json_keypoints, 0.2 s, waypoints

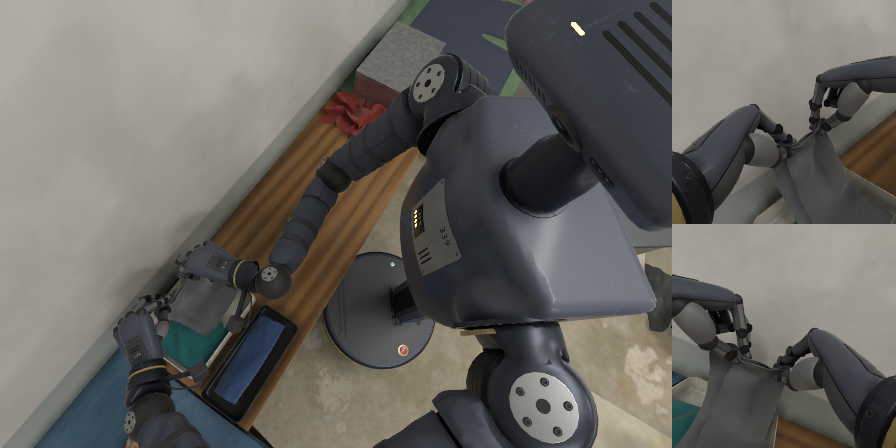R 592 -10 187, 68 -5 -73, 64 -44 63, 0, tips 14 38 125, 23 50 125, 7 51 126, -10 43 56, -22 42 51. L 634 51 187, 6 -68 -73, -46 63 -63, 0, tips 15 -38 125, 26 -47 125, 8 -50 126, -10 -43 56, -22 -42 51. Base. Camera 307 159 876, -8 -37 -92, -100 5 7
{"right": {"points": [510.3, -3.6, 275.2, 585.4, -5.1, 181.2, 598.3, -14.0, 193.7], "thumb": [14.2, 38.2, 125.5], "index": [22.8, 49.8, 125.5], "middle": [7.2, 51.0, 125.9], "ring": [-9.6, 42.8, 55.8], "little": [-21.8, 42.1, 50.8]}, "left": {"points": [626.1, 133.0, 275.0, 629.0, 57.7, 181.0, 638.1, 45.1, 193.5], "thumb": [15.1, -38.0, 125.4], "index": [26.3, -47.2, 124.7], "middle": [8.5, -50.1, 126.3], "ring": [-9.7, -43.2, 55.7], "little": [-22.0, -41.7, 51.0]}, "base": [0.0, 0.0, 0.000]}

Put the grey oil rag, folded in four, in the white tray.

{"right": {"points": [521.0, -11.0, 263.7, 595.3, -12.1, 169.0, 608.3, -21.0, 181.4], "thumb": [17.1, 65.7, 114.2], "index": [19.7, 36.6, 119.5], "middle": [4.9, 38.1, 118.8], "ring": [-10.1, 42.3, 56.0], "little": [-21.2, 41.3, 51.5]}, "left": {"points": [636.4, 125.0, 263.6, 638.9, 50.9, 168.8, 648.1, 38.1, 181.1], "thumb": [18.0, -63.6, 114.8], "index": [20.6, -36.9, 120.9], "middle": [4.5, -38.1, 119.6], "ring": [-9.8, -42.7, 55.7], "little": [-21.4, -41.0, 51.8]}, "base": [0.1, 0.0, -0.001]}
